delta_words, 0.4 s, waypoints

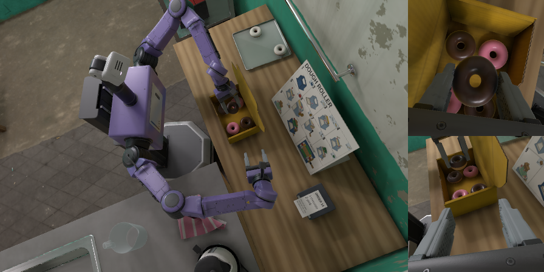R -9 1202 298, -14 47 87, 99 0 15, 60. L -102 1291 557, 22 86 -45, -90 0 -44, 56. Base. Camera 1410, -17 94 31, 98 18 0

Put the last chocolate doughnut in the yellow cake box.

R right 1 down 1 near 1 L right 2 down 48 near 1 tipaway 0 close 1 B500500500
